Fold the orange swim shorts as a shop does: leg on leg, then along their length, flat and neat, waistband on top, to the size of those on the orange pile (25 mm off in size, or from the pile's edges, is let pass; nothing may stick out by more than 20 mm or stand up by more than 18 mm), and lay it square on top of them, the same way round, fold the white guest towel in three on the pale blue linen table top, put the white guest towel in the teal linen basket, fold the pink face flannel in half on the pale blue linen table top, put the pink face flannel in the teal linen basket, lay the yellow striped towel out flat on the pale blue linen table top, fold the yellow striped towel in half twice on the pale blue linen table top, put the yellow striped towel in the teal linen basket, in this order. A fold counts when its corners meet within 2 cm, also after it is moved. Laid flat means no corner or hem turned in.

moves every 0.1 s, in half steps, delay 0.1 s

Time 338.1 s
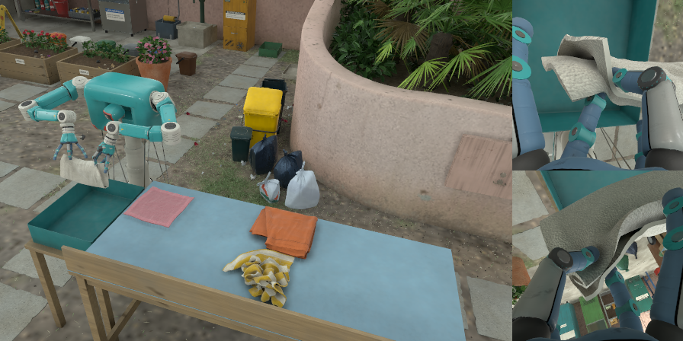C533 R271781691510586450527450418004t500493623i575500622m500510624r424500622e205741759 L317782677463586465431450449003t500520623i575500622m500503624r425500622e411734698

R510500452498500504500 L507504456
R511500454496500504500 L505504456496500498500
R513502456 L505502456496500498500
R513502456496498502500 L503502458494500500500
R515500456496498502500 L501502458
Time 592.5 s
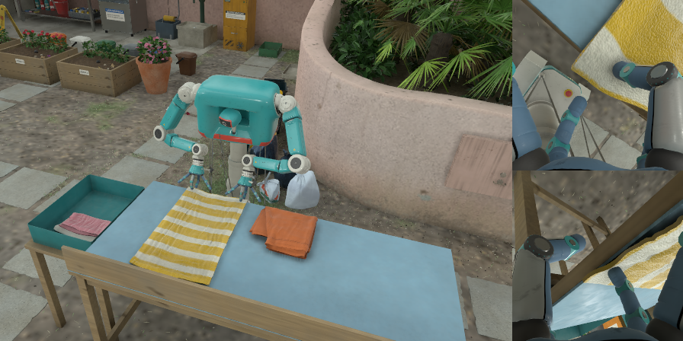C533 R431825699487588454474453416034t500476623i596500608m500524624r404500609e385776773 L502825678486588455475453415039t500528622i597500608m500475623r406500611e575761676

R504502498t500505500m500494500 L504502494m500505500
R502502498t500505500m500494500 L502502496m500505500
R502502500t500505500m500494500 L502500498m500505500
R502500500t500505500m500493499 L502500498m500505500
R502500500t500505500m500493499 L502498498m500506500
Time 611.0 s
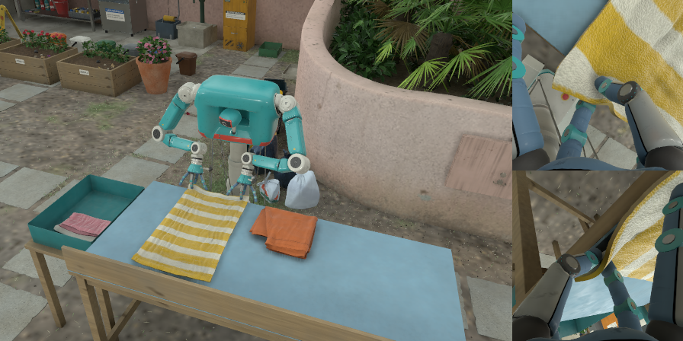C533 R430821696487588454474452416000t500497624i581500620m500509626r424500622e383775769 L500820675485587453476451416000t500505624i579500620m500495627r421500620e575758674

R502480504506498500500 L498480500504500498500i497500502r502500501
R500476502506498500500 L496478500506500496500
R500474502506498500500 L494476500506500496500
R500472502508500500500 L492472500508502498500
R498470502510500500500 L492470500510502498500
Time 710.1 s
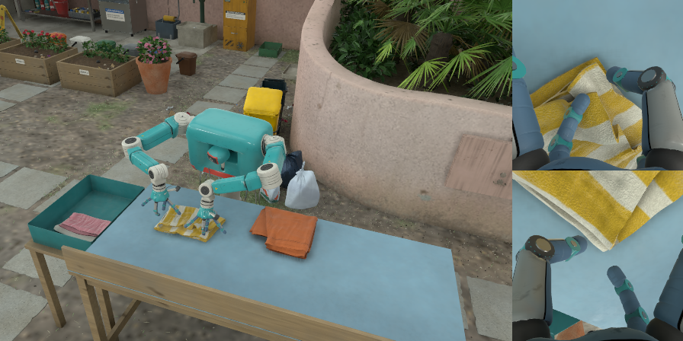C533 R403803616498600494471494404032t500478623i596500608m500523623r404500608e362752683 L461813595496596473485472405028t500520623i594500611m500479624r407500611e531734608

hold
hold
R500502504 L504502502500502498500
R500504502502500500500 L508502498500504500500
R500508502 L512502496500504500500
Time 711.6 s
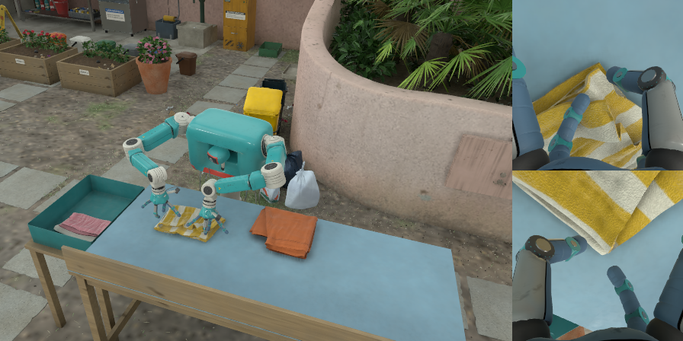C533 R403805615500600498471498404032t500478623i596500608m500523623r404500608e364753682 L463811594495597476482475405028t500520623i594500611m500479624r407500611e534732608

hold
hold
hold
R500506502502500500500 L498494504506500498500t500507500m500493500
R500510500504500498500 L496488504514500496500
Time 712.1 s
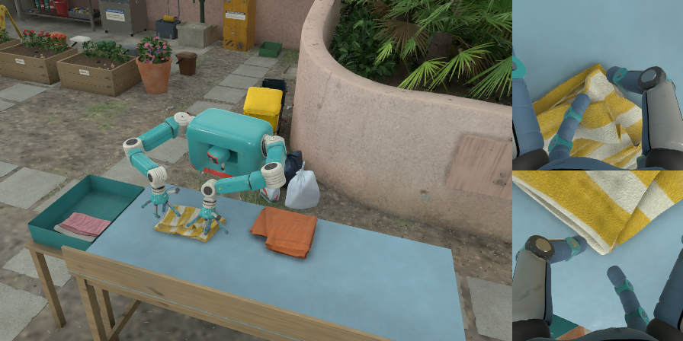C533 R403805615500600498471498404032t500478623i596500608m500523623r404500608e364753682 L463811593495597476482475405028t500520623i594500611m500479624r407500611e534732608

R500510500506500498500 L494490504516500495500t500506500
R500510500506500498500 L494496506516500497500i503500497
R500510500504500498500 L494500508518500497500
R502510500504500498500 L492500508518500497500
R500510500504500498500 L490502508518500495500
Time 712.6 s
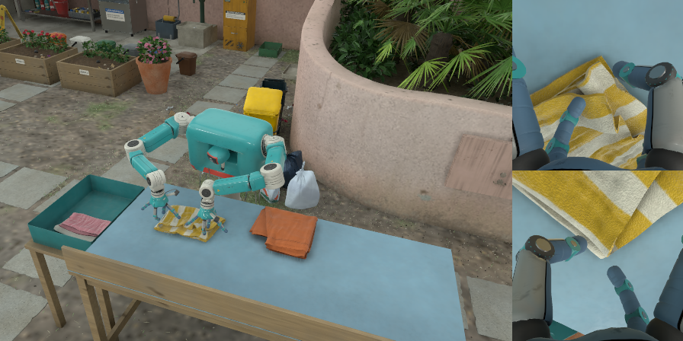C533 R403808614501600502471503404032t500478623i596500608m500523623r404500608e366754680 L462809594498600490481490402042t500528623i594500611m500473624r407500611e533733608

R500508500504500498500 L490502506516500495500
R500508500506500500500 L490502506516500497500
R500510500506500500500 L490502508516500497500
R502510502504500498500 L488502508518500495500
R500510502504500498500 L486502510518500495500
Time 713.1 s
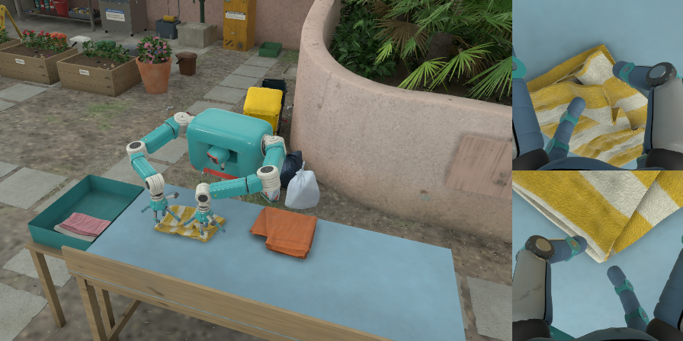C533 R403810613502600508471508405032t500478623i596500608m500523623r404500608e369755678 L460809595501600507481507402042t500528623i594500611m500473624r406500611e529737608

R500508500504500498500 L484504511516500497500e452530508
R504506502504498498500 L486506510514500498500
R504506504 L490502508512500498500
L492502508508500498500
R504502506 L496502508504500500500
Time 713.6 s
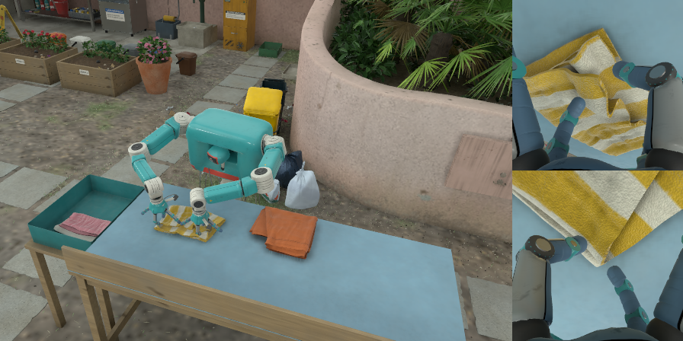C533 R403812612503599511471512405032t500478623i596500608m500523623r404500608e372756677 L456810596504597522482522404042t500528623i594500611m500473624r406500611e523740609

hold
hold
hold
hold
L500500504
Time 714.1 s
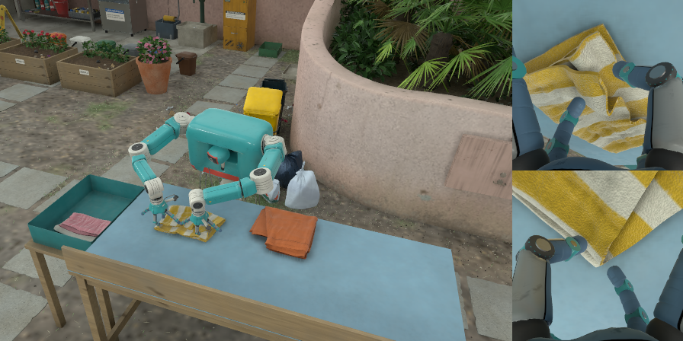C533 R403813611503599511471512405032t500478623i596500608m500523623r404500608e372756677 L456810597504597524482524405042t500528623i594500611m500473624r406500611e522741609

L500500502
hold
hold
hold
R504504508
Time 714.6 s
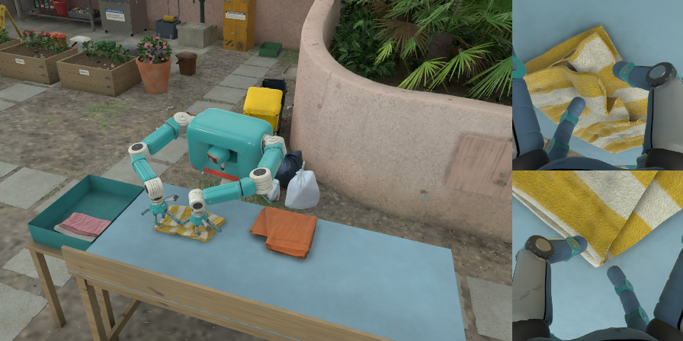C533 R403813611503599511471512405032t500478623i596500608m500523623r404500608e372756677 L456810596504597524482524405042t500528623i594500611m500473624r406500611e522741609

R504508508498500500500
R506514508496500500500
R506516506494500502500
R504516506492500502500
R506516506492500502500
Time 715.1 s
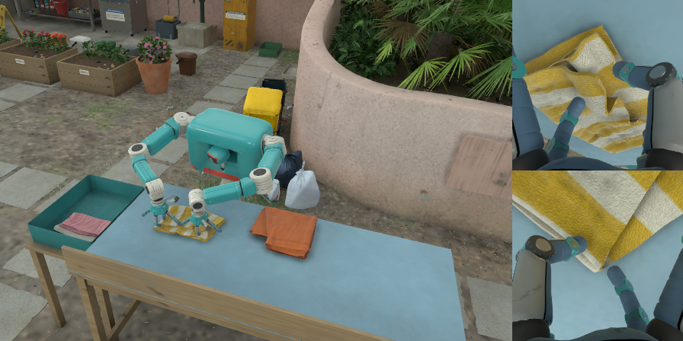C533 R404815611502600509471509405032t500478623i596500608m500523623r404500608e371758677 L456811596504597524482524405042t500528623i594500611m500473624r406500611e522741609

R504514506
R502512506496500500500
hold
hold
hold
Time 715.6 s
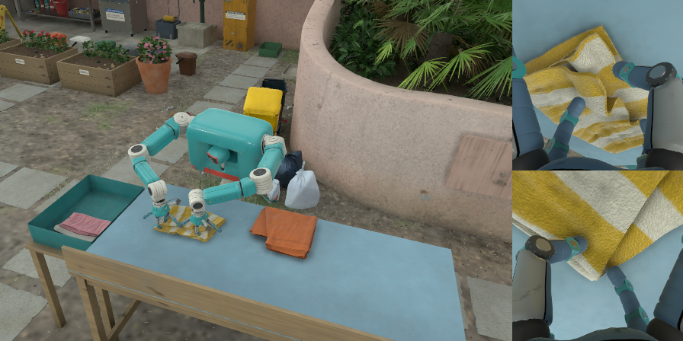C533 R405819611501600504471505404032t500478623i596500608m500523623r404500608e370760678 L456811596504597524482524405042t500528623i594500611m500473624r406500611e522741609

hold
hold
hold
hold
hold
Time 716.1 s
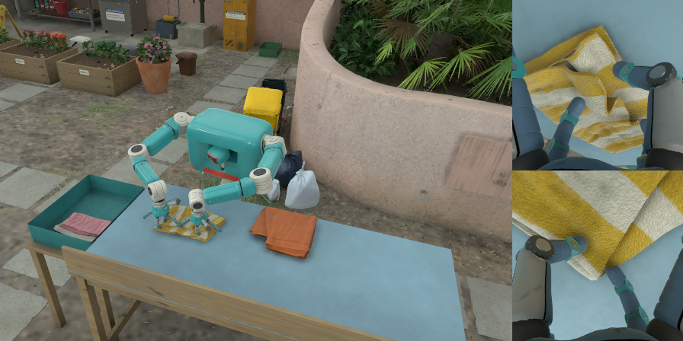C533 R405818611501600504471505404032t500478623i596500608m500523623r404500608e370759678 L456811596504597524482524405042t500528623i594500611m500473624r406500611e522741609

R500500508t500504500m500496500
R500500510
R500500512502500500500t500504500m500496500
R502500512t500504500m500496500
R502500510502500498500t500504500m500496500
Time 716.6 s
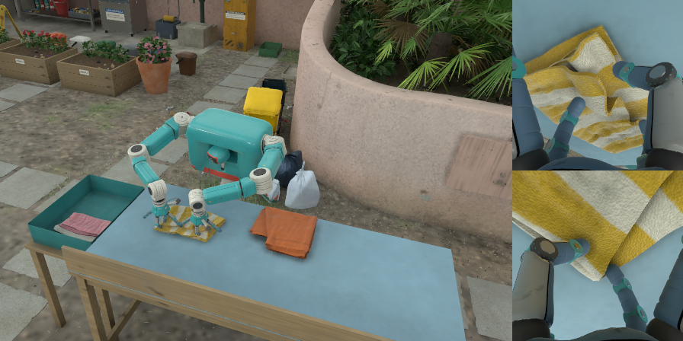C533 R404818612501600505471505404025t500481623i596500608m500520623r404500608e370759678 L456811596504597524482524405042t500528623i594500611m500473624r406500611e522741609

R502500510502500498500t500504500m500496500
R502500512502500500500t500504500m500495500
R502500512504500500500t500504500m500495500
R502502512504500498500t500504500m500495500
R502500510504500498500t500504500m500495500
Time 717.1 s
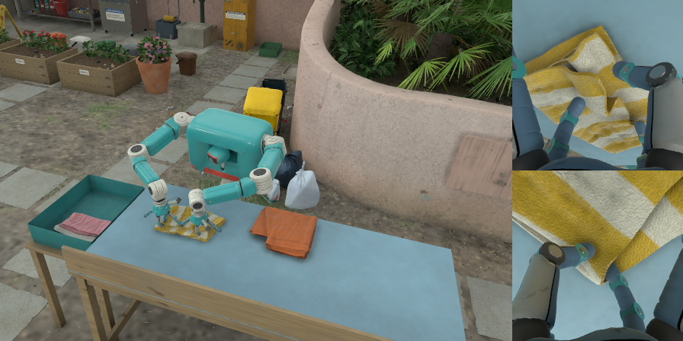C533 R405818614502600508471508405013t500488623i596500608m500514623r404500608e370760678 L456811596504597524482524405042t500528623i594500611m500473624r406500611e522741609

R500500510506500498500t500504500m500495500
R502500510508500498500t500504500m500495500
Rt500504500m500495500
Rt500504500m500494499
Rt500505500m500492501
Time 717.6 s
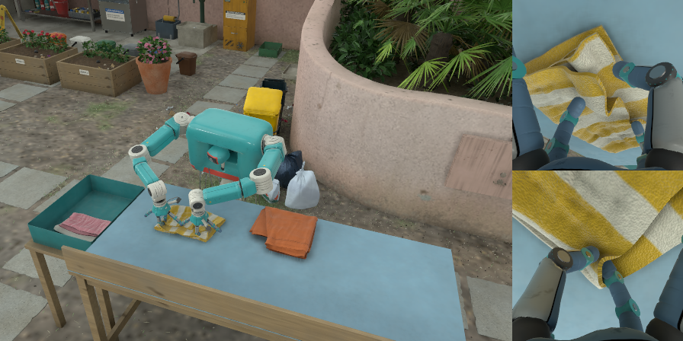C533 R406818615504599513471513405002t500493623i596500608m500508624r404500608e371760678 L456811596504597524482524405042t500528623i594500611m500473624r406500611e522741609

Rt500506499m500492501
Rt500508499m500490499
Rt500508495m500485493r501500501
Rt500518488i497500503m500470482r503500503
Rt500526480i495500504m500458469r505500504
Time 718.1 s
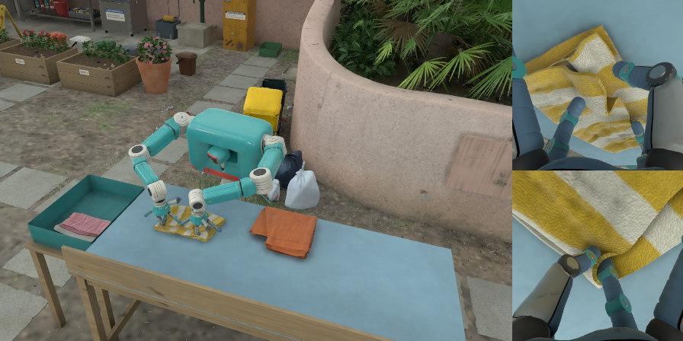C533 R406818615503599513471513405000t500494626i596500608m500507628r404500608e371760678 L456811596504597524482524405042t500528623i594500611m500473624r406500611e522741609

Rt500528479i495500504m500457466r505500504
Ri495500504r505500504
Rt500526480i495500504r505500504
Ri495500504r506500504
Ri494500504r506500504
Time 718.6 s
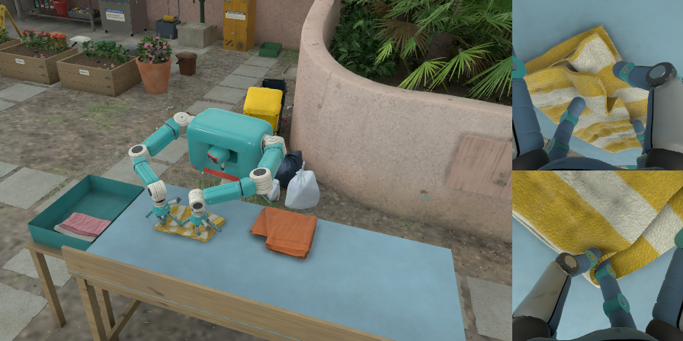C533 R406818615503599513471513405000t500496624i590500614m500503627r410500614e371760678 L456811596504597524482524405042t500528623i594500611m500473624r406500611e522741609

Ri494500504r506500504
Ri494500503r506500503 L500500506500500498500t500503500m500497500
Ri495500503r506500503 L500502506502500498500
Ri495500502r505500503 L500504506504500500500
Ri495500502r505500502 L500508504506500500500
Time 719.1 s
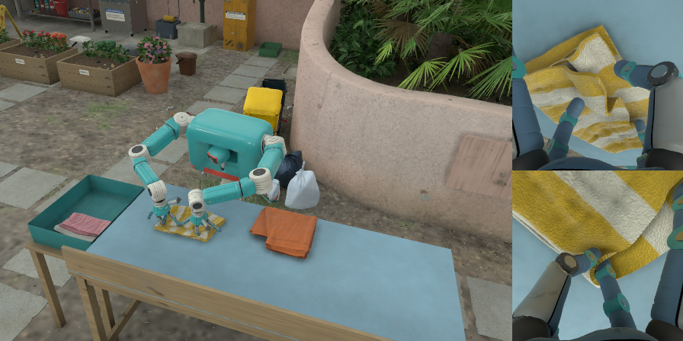C533 R406818615503599513471513405000t500496624i581500619m500503627r420500619e371760678 L456811597505597525482525405046t500530623i594500611m500471624r406500611e521741609

L500510504506500498500
Ri497500501 L500512506506500498500
L502514506508500498500
L502516506508500498500
L502516508506500500500
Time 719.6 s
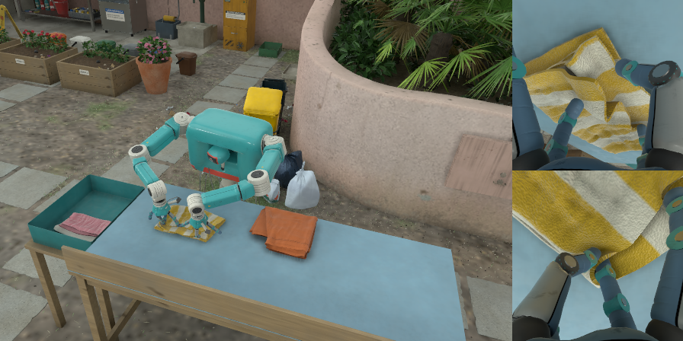C533 R406818615503599513471513405000t500496624i576500621m500503627r425500622e371760678 L456813596506595531482532407048t500531623i594500611m500470624r406500611e519745610

L502514508504500500500
L502510506504500500500
hold
hold
L500500510498502498500
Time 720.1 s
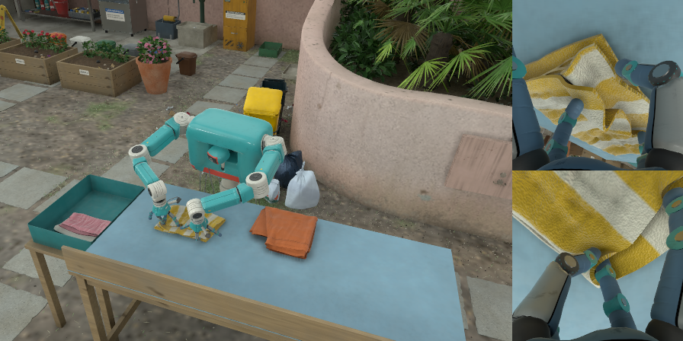C533 R406818615503599513471513405000t500496624i575500621m500503627r425500622e371760678 L456817597506593536483536409048t500531623i594500611m500470624r406500611e518748610

hold
hold
hold
L496500512494500502500
L491500518488500502500
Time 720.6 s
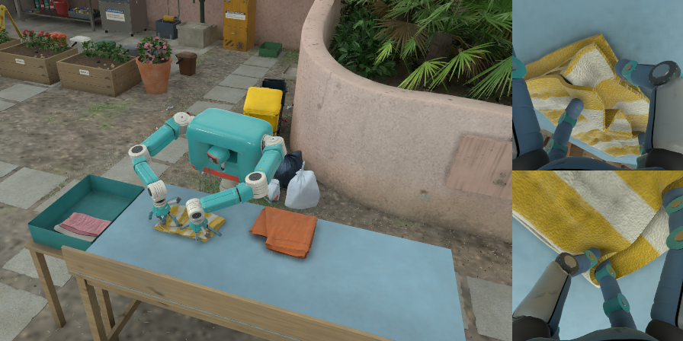C533 R406818615503599513471513405000t500496624i575500621m500503627r425500622e371760678 L456817597507593535482536408048t500531623i594500611m500470624r406500611e518748610

L489500520484500503500
L491502518484500503500
L494504514484500503500
L498506508484498503500
L500506506484498503500
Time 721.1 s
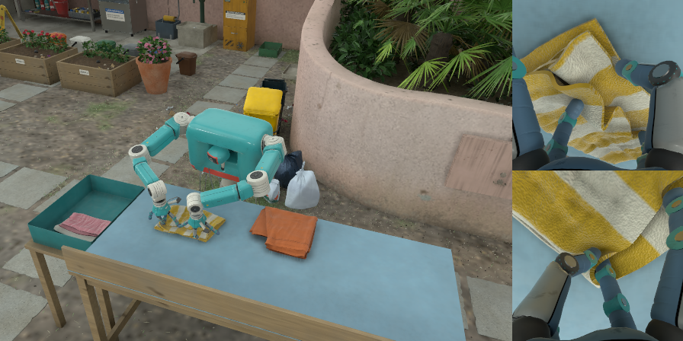C533 R406818615503599513471513405000t500496624i575500621m500503627r425500622e371760678 L453817600505597523481523405048t500531623i594500611m500470624r406500611e519745610

L502506506486500502500e488510502
L504504504m500499499
L506502500
L508502498
L512502498
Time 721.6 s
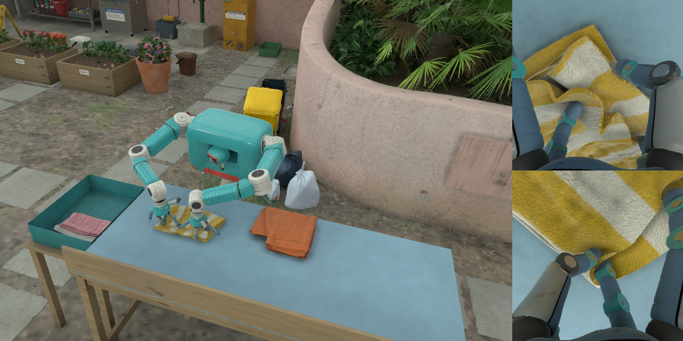C533 R406818615504599513471513405000t500496624i575500621m500503627r425500622e371760678 L454818599503599514482514403048t500531623i594500611m500469623r406500611e521743609

L512500500
L510500498
L510500498
L508500500
L504500502
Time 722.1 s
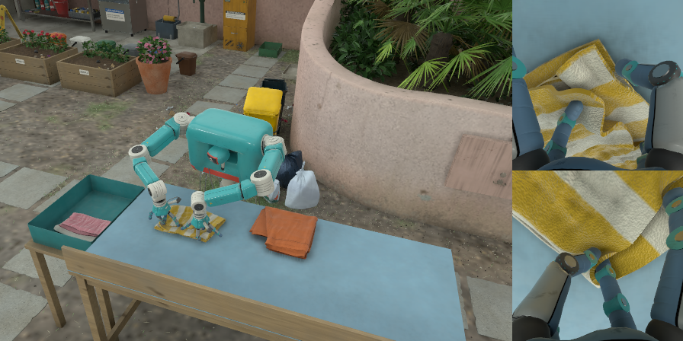C533 R406818615503599513471513405000t500496624i575500621m500503627r425500622e371760678 L457819597503599514482514403048t500531623i594500611m500469623r406500611e524743609

hold
hold
hold
hold
L500500506
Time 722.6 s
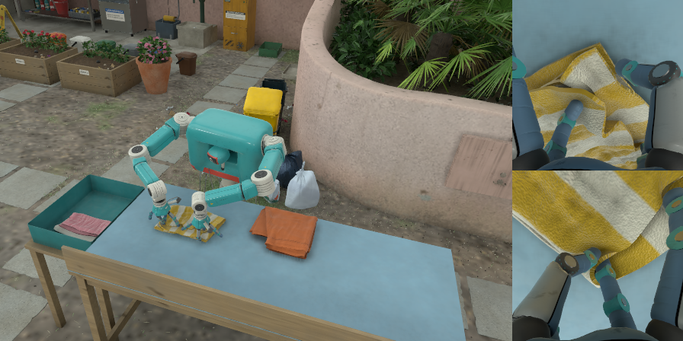C533 R406818615503599513471513405000t500496624i575500621m500503627r425500622e371760678 L457819597503599514482514403048t500531623i594500611m500469623r406500611e524743609

L500500508
hold
hold
hold
L500500508500500500500t500495500m500504501
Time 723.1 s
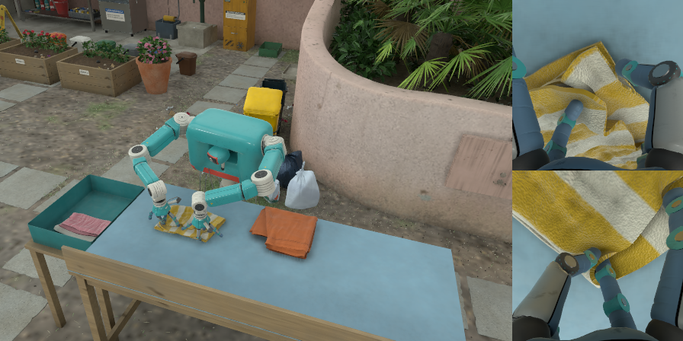C533 R406818615503599513471513405000t500496624i575500621m500503627r425500622e371760678 L457819597503599514482514403048t500531623i594500611m500469623r406500611e524743609

L502500510502500500500
L502500512504500500500t500495500m500504500
L502500512504500500500t500495500m500505500
L500500512504500498500t500495500m500505500
L500500512506500498500t500495500m500505500
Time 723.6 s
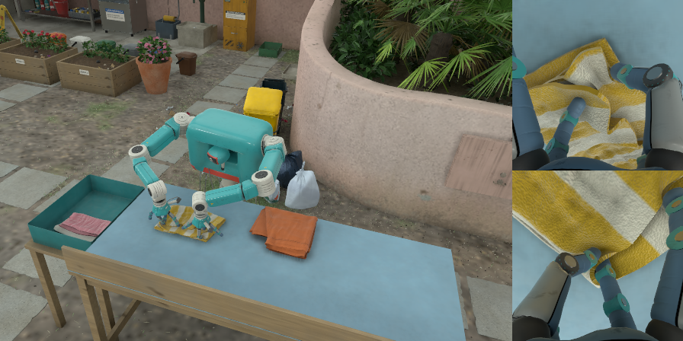C533 R406818615503599513471513405000t500496624i575500621m500503627r425500622e371760678 L457819598503599517481517403038t500525623i594500611m500473623r406500611e525744608

L500500512508500498500t500495500m500505500
L502502510508500498500t500495500m500505500
L502500510510500498500t500495500m500505500
L502500510510500498500t500495500m500505500
L502500512514500498500t500495500m500506500e470524509
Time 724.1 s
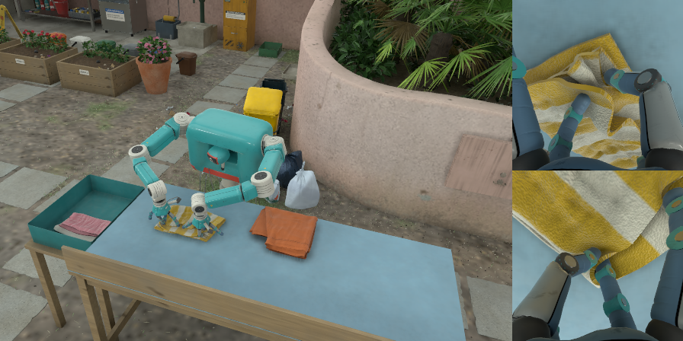C533 R406818615503599513471513405000t500496624i575500621m500503627r425500622e371760678 L458819600505597524482525405023t500517623i594500611m500481623r406500611e524745609

L502498512516500497500t500494500m500506500
L500496510514500498500t500494500m500506500
L502496510510500498500t500494499m500507499
L502498510t500493499m500507499
Lt500493499m500508499
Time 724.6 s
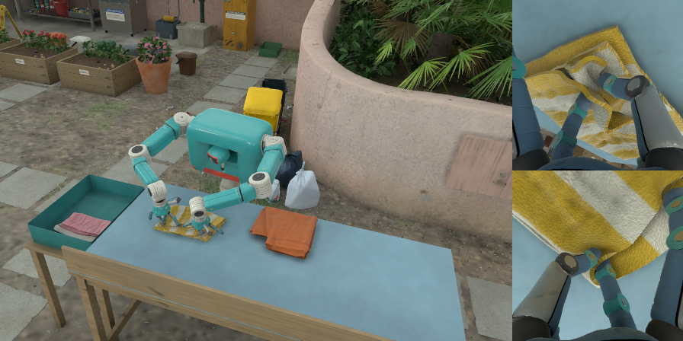C533 R406818615503599513471513405000t500496624i575500621m500503627r425500622e371760678 L458818602507593536482537409010t500510624i594500611m500486625r406500611e522747609

Lt500495499m500509498
Lt500492496i502500498m500513494r498500498
Lt500482489i500500499m500526483r501500500
Lt500474482i498500502m500536472r503500502
Lt500473480i496500503m500537469r504500504
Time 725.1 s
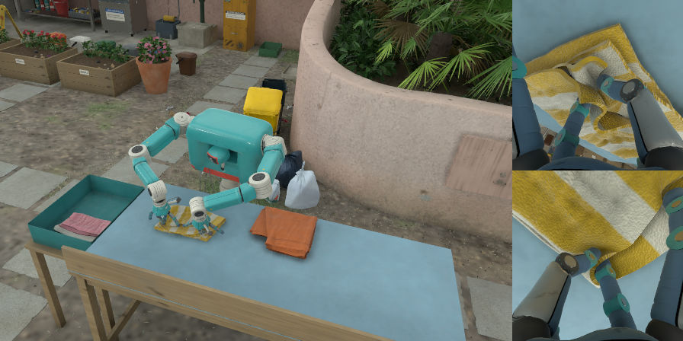C533 R406818615503599513471513405000t500496624i575500621m500503627r425500622e371760678 L458818602507593537483537409006t500507625i593500612m500488625r407500611e522747609

Lt500474481i496500503r504500503
Li496500503r503500502
Li495500503m500537470r503500502
R500500506502500498500t500525481m500462470 Lr504500502
R502500510508498496500t500517487i505500498m500471479r494500498 Li497500502r504500502
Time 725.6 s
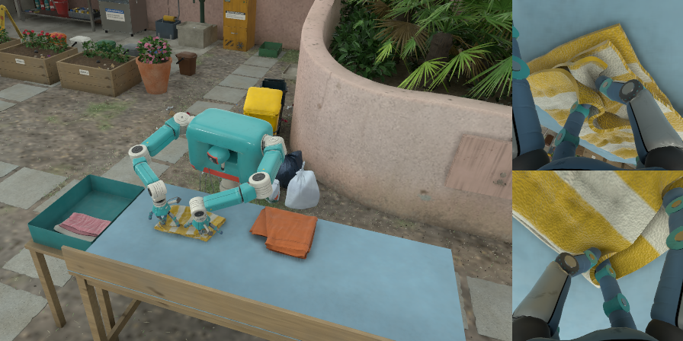C533 R406818615503599513471513405000t500496624i575500621m500503627r425500622e371760678 L458818602507593537483537409004t500506624i587500616m500488625r414500616e522747609

R504500512514496496500t500499496i513500493m500493492r485500492 Li496500502r504500502
R508498514518496493500t500487499i517500490m500514497r485500491 Lr505500503
R510496514520496491500t500484500i514500491m500520498r485500489 Lr505500503
R515494518520494493500t500485501i509500493m500519496 Li497500502
R517492521518492493500t500494501i505500496m500510499 Li496500502
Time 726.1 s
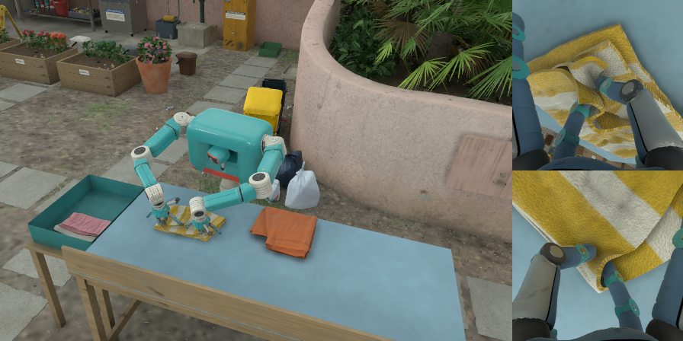C533 R406818616508596526473528408013t500485623i591500613m500512624r409500613e376760675 L458818602507593537483537409004t500506624i580500620m500488625r420500620e522747609

R517492523512494496500t500499500m500502500 Li497500501
R517492525i503500497 Li499500500
R517494523500492498500t500501500i502500498 Li498500500
R517496521 Li498500501
R517496519498494498500i502500498
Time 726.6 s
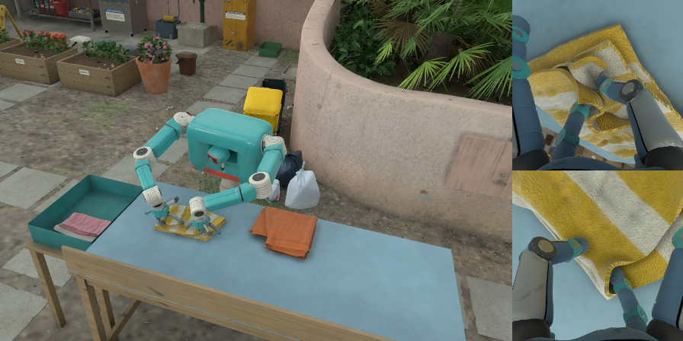C533 R406817619511593536473538411028t500479623i595500610m500521623r404500608e378760674 L458818602507593537483537409004t500506624i577500621m500488625r422500621e522747609

R515496518
hold
hold
hold
R506502512484498505500
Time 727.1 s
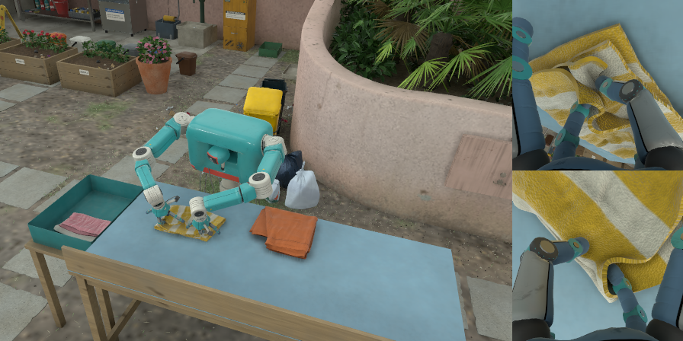C533 R407817620511593536473538411027t500480623i595500610m500520623r404500608e377761674 L458818602507593537483537409004t500506624i575500622m500488625r422500621e522747609

R500504512470500509500e490496504
R500504512466500511500
R502504510470500509500
R502506508482502505500 L502500504
hold
